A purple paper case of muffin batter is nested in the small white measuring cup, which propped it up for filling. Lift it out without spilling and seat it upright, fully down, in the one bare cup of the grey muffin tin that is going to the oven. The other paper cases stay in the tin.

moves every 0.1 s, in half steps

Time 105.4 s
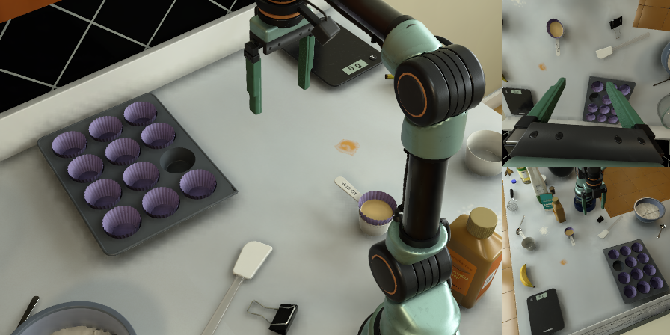C547 R505659436500600500420500440080

R500500500500500500460
R508506498500490500460
R520516496503476501460
R534526495504468503467
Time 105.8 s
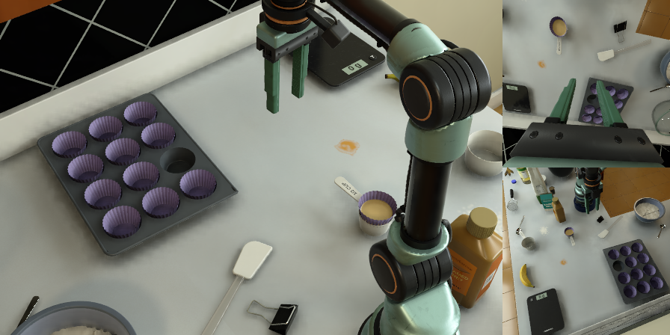C547 R507661436500600501428500431026

R544534492504464500500
R550540491504464500500
R550540491504464500500
R550542491504464500500
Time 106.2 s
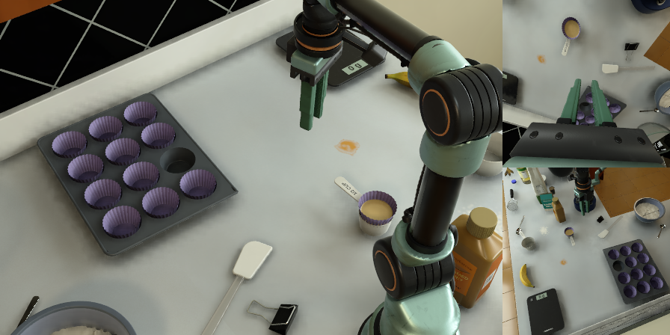C547 R517669434499600504446502416020

R550542491504464498500
R548542492504464498500
R548542492505464497500
R548544492505464497500
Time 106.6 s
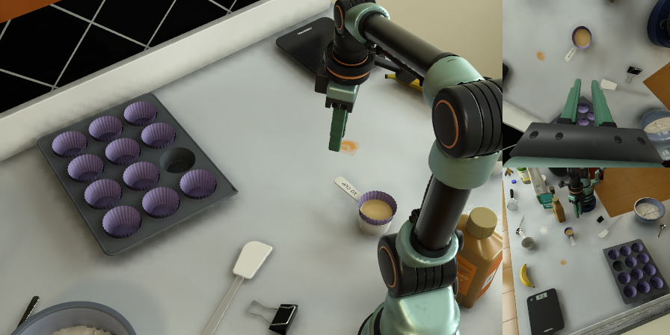C547 R527678432498600507470506405020

R548544492504464495500
R548544492504464495500
R546546493504464495500
R546548493504464495500
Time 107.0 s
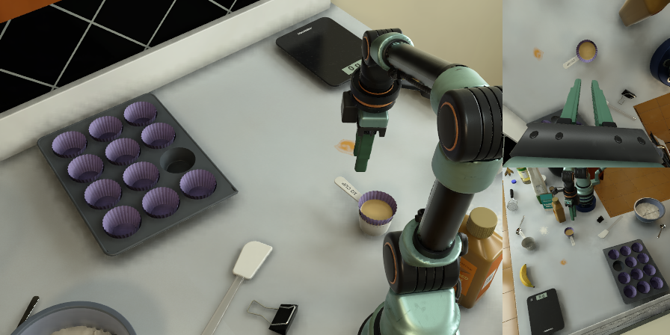C547 R538689431499600510501510400020

R546548493504464495500
R544548492504466495500
R540550494503466494500
R538554495503464494500
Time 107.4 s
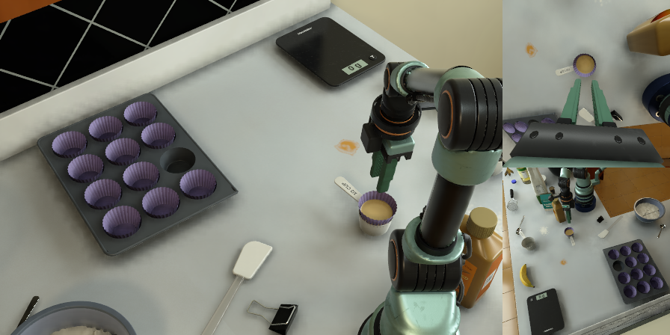C547 R547700429500599512527512404020

R536556494505464493500
R529552495505464493500
R523546496503466494500
R515538499503470494500
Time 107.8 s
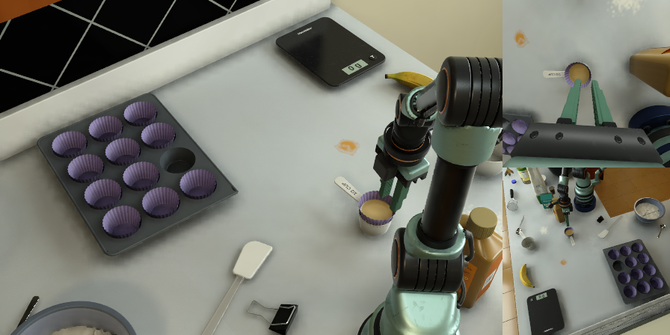C547 R552711428501599515551513415020

R508530498503476496500
R504518498501486497500
hold
hold
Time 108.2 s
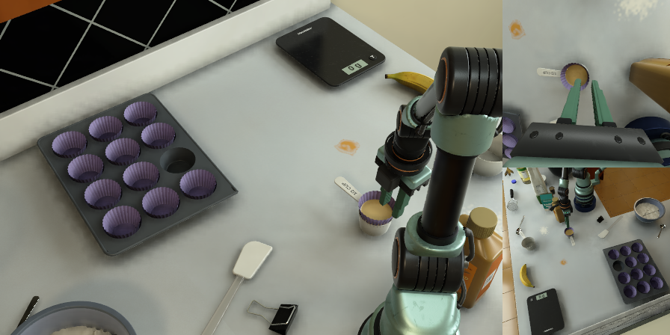C547 R553714428501599516559512420020

R501502502
R501516502
R502528504502500499500
R501528502
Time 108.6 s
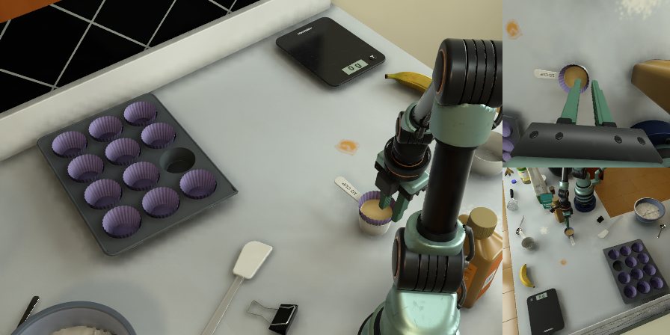C547 R553718428502599517559513420020

R500520500
R500512500
R500506500
hold
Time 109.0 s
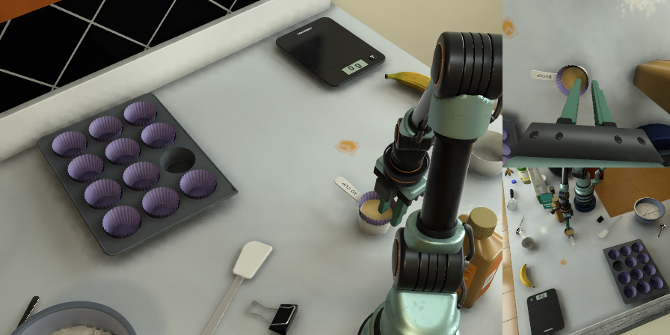C547 R553721428502599517559513420020

R500502500
R500500500500500500492
R500500500
hold
R500500500500500500493
R500500500500500500495
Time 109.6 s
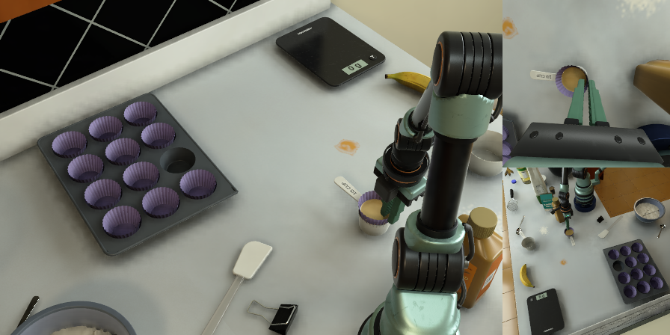C547 R553721429502599517559513420007

R500500500500500500497
hold
R500500500500500500497
hold
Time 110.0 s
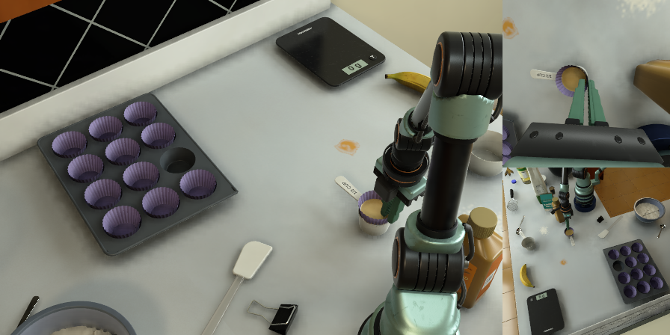C547 R553721429502598517559513420006

hold
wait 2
R502498499
hold
R500498500
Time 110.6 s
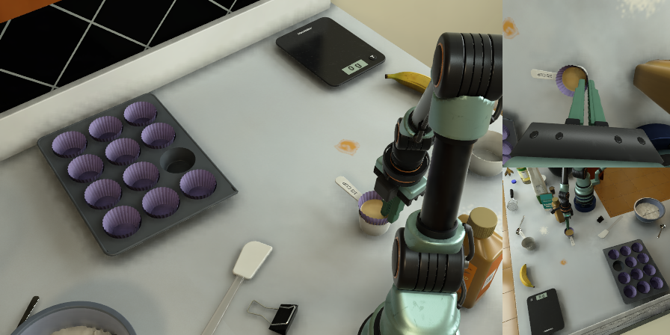C547 R553720429502598517559513420006

R500498500
R500498500
R500496500
hold
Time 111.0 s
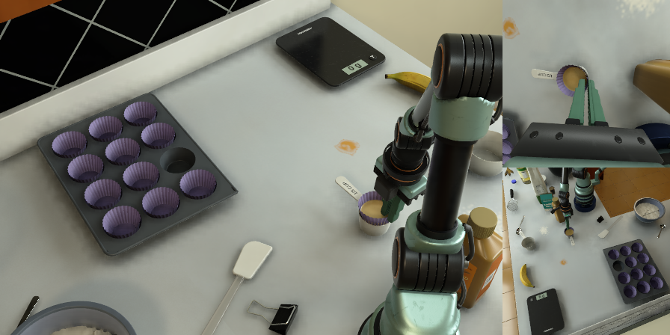C547 R553720428502599517559513420005

R500496500
R500496500
R500496500
R500496500
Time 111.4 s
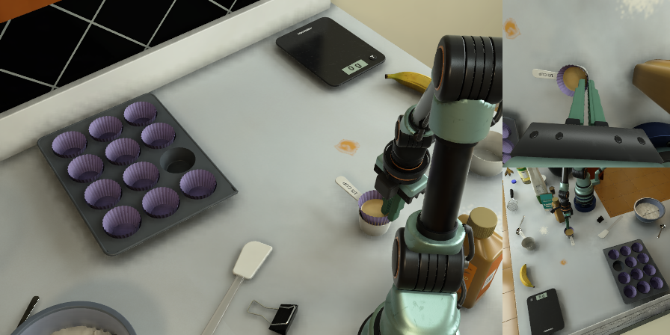C547 R553719428502599517559513420005

R500496500
R500496500
R500496500
hold
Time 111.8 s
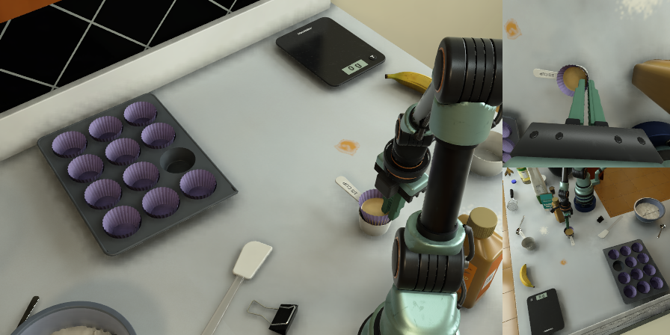C547 R553718428502599517559513420005

hold
hold
R500486500
R498472501
R488462507502496499500
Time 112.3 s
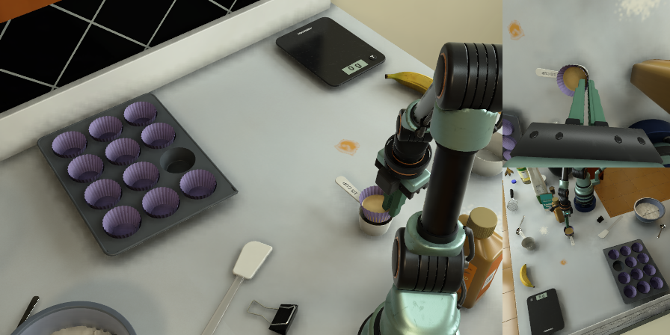C547 R553715428502599517559513420005

R474460512502490499500
R450464521503488501500
R428474530502488504500
R409482538502488504500
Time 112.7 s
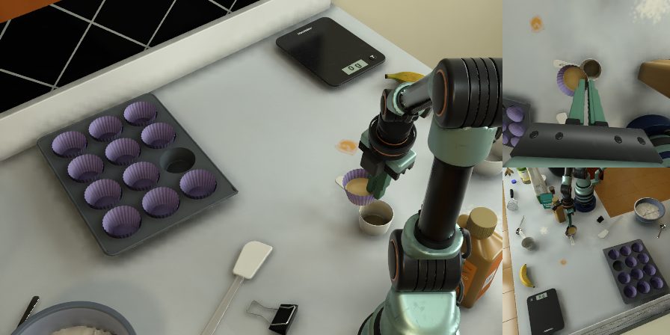C547 R544708433499598519565515425005

R395488541503488505500
R390494541503488505500
R389500542503488505500
R389504542502488504500
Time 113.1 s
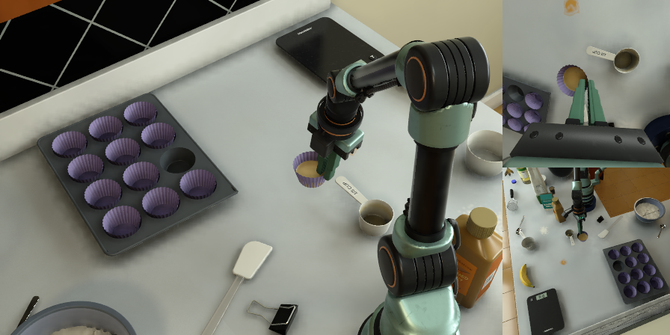C547 R525706441495598520570517431005

R389504542502488504500
R389506542502488504500
R390508541503488505500
R392512541505488504500
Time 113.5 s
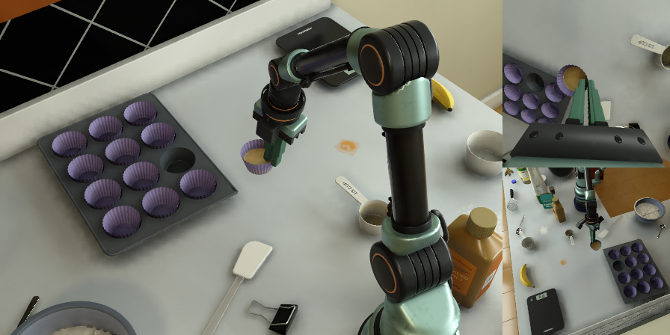C547 R502707450491598519576519438005

R391514543504488503500
R393514542502488504500
R395516541504488503500
R408518536504488503500
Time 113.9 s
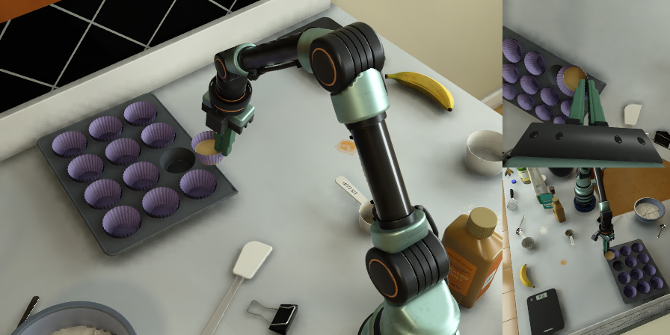C547 R480710459488597520581521445005

R421518531504488503500
R440514524504490503500
R458512516503494501500
R477508508
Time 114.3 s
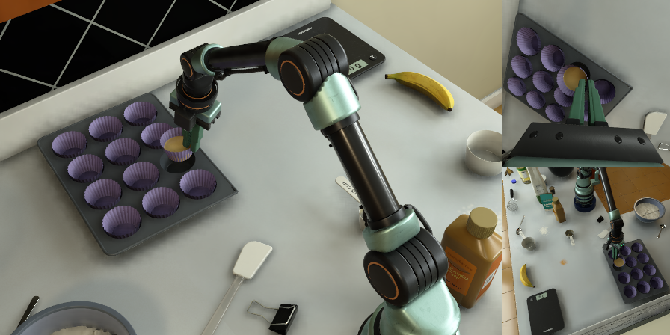C547 R464714465485597520585523452005

hold
R498500501
hold
R501502502
R501516502
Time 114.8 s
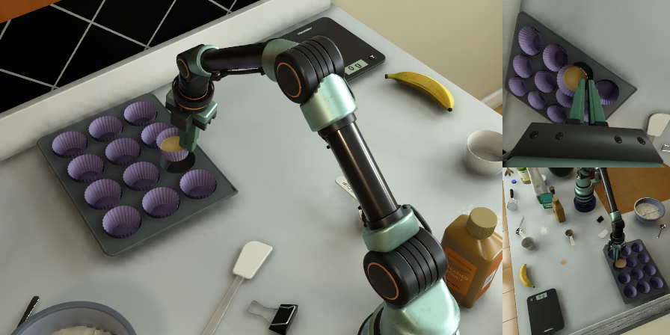C547 R463714466485597521585524452005

R502532504
R501540502
R501540502
R500534500
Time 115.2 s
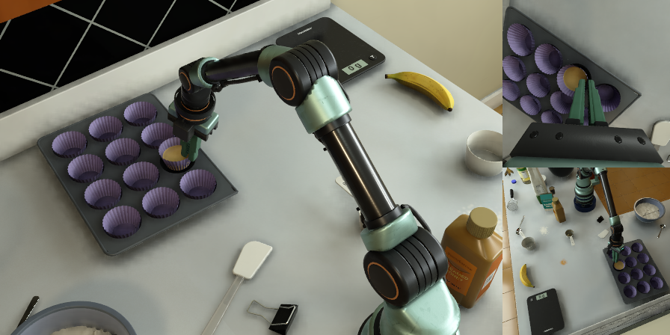C547 R463722466485597521585523452005

R500526500
R500516500
R500510500
R500504500
